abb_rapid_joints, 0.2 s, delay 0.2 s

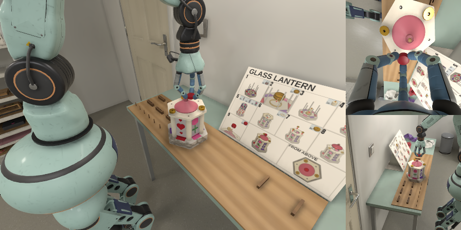R joints 20 11 121 3 41 -3, 363 -139 233, 0 -1 -100, 94 -33 1, 23, tips 0 -19 146, 17 9 146, -17 9 146. Torso joints 285. Base. Camera 28 -536 513, 44 69 -58, 81 -58 -7
MoveAbsJ [20.3,10.9,120.6,2.9,41.3,-3.1], vmax, fine, tool0;
g_MoveTo 22.9;
Set_thumb [0.0,-19.3,146.1];
Set_index [16.8,9.4,145.6];
Set_middle [-17.3,9.4,146.0];
Set_torso [285.5];
Set_base [0.0,0.0,0.0];

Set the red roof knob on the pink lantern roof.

MoveAbsJ [14.9,10.0,121.1,2.7,41.8,2.4], vmax, fine, tool0;
g_MoveTo 7.4;
Set_thumb [0.0,-10.9,142.3];
Set_index [8.2,5.1,141.6];
Set_middle [-7.8,4.0,140.9];
